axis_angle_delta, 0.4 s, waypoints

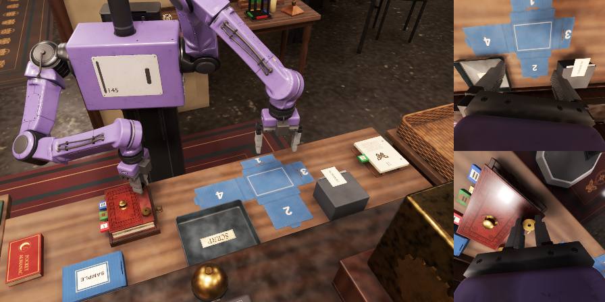R 399 28 75, 0 0 -100, -91 40 0, 24. L 392 437 202, 0 0 -100, 0 100 0, 94. Base. Camera 1093 243 869, -72 5 -69, 7 100 0

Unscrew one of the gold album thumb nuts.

right position: 0.0 0.0 0.0; rotation: 0.00 0.00 1.00 62.6; gripper: 0.0
left position: 0.0 0.0 0.0
base: 0.0 0.0 0.0
